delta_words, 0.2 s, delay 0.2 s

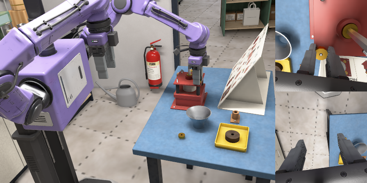R -132 342 751, 0 100 0, 22 0 98, 66. L 198 569 1039, 1 100 0, 49 0 87, 24. Base. Camera 710, -6 50 87, 99 11 0

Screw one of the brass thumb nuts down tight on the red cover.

R near 1 L near 2 cw 58 close 24 B500500500
